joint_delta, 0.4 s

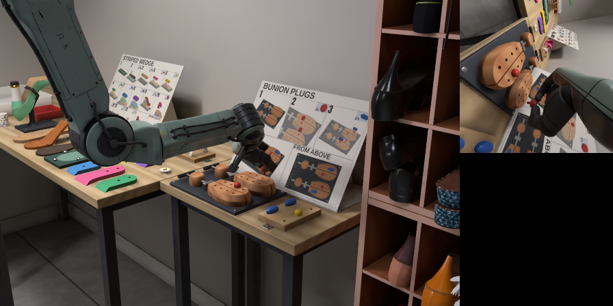R joints 16 11 80 44 -55 -118, 701 -59 91, 67 -23 -70, 32 95 -1, 4, tips 22 38 129, 25 68 131, 8 53 80, -13 50 71. Torso joints 773. Camera -414 -841 597, 73 60 -32, 63 -78 -1

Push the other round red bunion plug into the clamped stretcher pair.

R456518450541489440497t501505498i501496498m500500500r500500500
